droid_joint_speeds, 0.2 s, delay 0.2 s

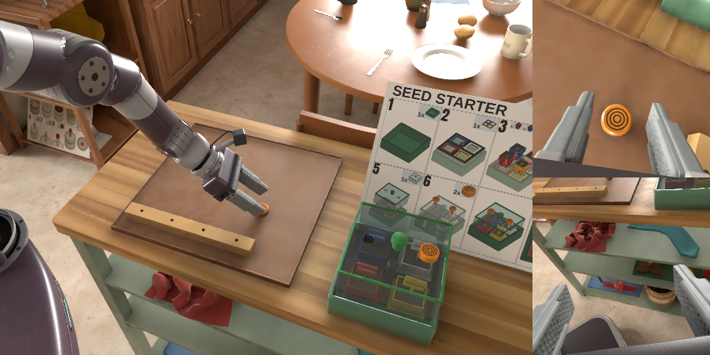R joints 53 47 15 129 65 55 -8, 290 -217 1024, 33 80 -50, 92 -40 -4, 94. L joints 36 35 79 40 -95 -40 -141, 496 329 899, 60 -35 -72, -49 -87 1, 50. Torso joints 833. Base. Camera 284 -286 1609, 25 66 -71, 92 -39 -4

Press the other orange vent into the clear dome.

[0.00, 0.00, 0.00, 0.00, 0.00, 0.00, 0.00, 0.00, -0.02, 0.16, -0.04, -0.10, 0.04, 0.01, -0.03, 0.46, 0.000, 0.000, 0.000, 0.00]
